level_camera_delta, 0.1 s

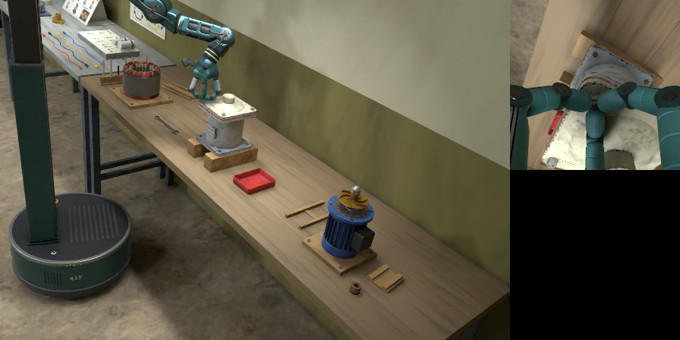R -91 756 1756, 0 100 -1, 81 0 59, 8, tips 0 -13 136, 10 6 136, -11 6 136. Base. Camera 986, 7 51 86, 99 -13 0

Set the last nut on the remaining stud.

R501500499501495499492t500506496i492495494m508495494 B500500500
